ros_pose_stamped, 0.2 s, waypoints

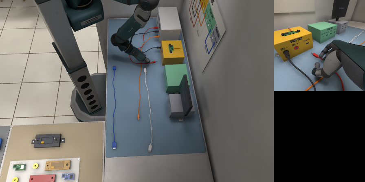R 321 -239 28, 64 1 -76, 2 -100 0, 12, tips 17 28 107, 17 66 108, 7 44 74. Base. Camera -171 -873 1076, 26 39 -88, 85 -53 1
pose: {position: {x: 0.3210, y: -0.2395, z: 0.0283}, orientation: {x: -0.939, y: -0.008, z: -0.343, w: 0.004}}
gripper: {position: 0.0120}
thumb: {thumb_x: 0.0174, thumb_y: 0.0279, thumb_z: 0.1068}
index: {index_x: 0.0174, index_y: 0.0658, index_z: 0.1078}
middle: {middle_x: 0.0066, middle_y: 0.0440, middle_z: 0.0738}
base: {forward: 0.0000, left: 0.0000, turn_left: 0.000}

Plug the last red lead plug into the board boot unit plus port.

pose: {position: {x: 0.3326, y: -0.2586, z: 0.0183}, orientation: {x: -0.941, y: -0.012, z: -0.338, w: 0.006}}
gripper: {position: 0.0075}
thumb: {thumb_x: 0.0174, thumb_y: 0.0319, thumb_z: 0.1048}
index: {index_x: 0.0183, index_y: 0.0608, index_z: 0.1058}
middle: {middle_x: 0.0062, middle_y: 0.0438, middle_z: 0.0737}
base: {forward: 0.0001, left: 0.0000, turn_left: 0.000}
